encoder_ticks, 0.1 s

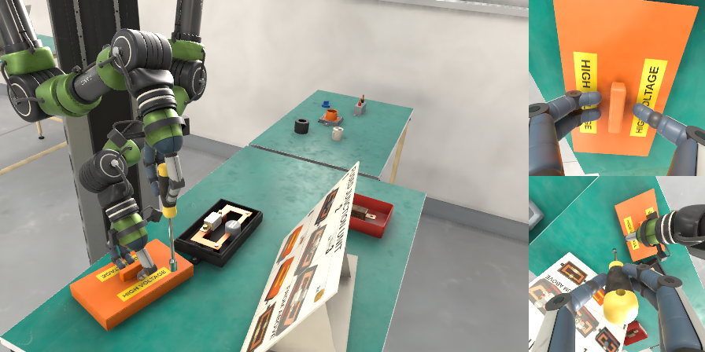R joints -29 11 110 -15 -83 -160, 522 -12 285, 0 0 -100, -100 -9 0, 21, tips 0 -20 144, 12 16 146, -12 21 146. L joints -48 9 70 -40 -68 -99, 428 -69 35, 0 0 -100, 94 35 0, 37, tips 0 28 129, 12 -27 130, -12 -27 130. Torso joints 838. Base. Camera 1154 -188 685, -75 44 -49, 48 87 6
1720,2168,3299,1876,1106,232,21,0,-20,144,12,16,146,-12,21,146,1500,2146,2843,1591,1279,921,37,0,28,129,12,-27,130,-12,-27,130,838,0,0,2048

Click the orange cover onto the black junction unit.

1720,2167,3300,1876,1105,232,7,0,6,133,12,-6,137,-12,-3,137,1499,2146,2843,1590,1279,922,32,0,24,129,12,-23,130,-12,-23,130,838,0,0,2048
